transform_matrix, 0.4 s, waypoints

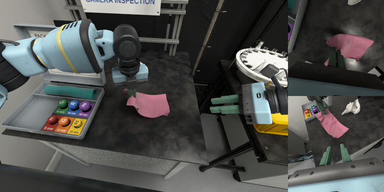R 464 -189 142, 24 75 -62, 95 -30 0, 28. L 505 99 104, 0 0 -100, 35 -94 0, 3. Base. Head 8 50. Camera 205 11 461, 64 9 -77, 14 -99 0
right matrix: 0.188 0.953 0.239 0.464 0.590 -0.304 0.748 -0.189 0.785 0.000 -0.619 0.142; gripper: 0.028
left matrix: 0.937 0.350 0.001 0.505 0.350 -0.937 -0.001 0.099 0.001 0.002 -1.000 0.104; gripper: 0.003
base: 0.000 0.000 0.000
head: 0.140 0.872

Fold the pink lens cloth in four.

left matrix: 0.941 0.337 0.001 0.498 0.337 -0.941 -0.001 0.116 0.001 0.002 -1.000 0.155; gripper: 0.000
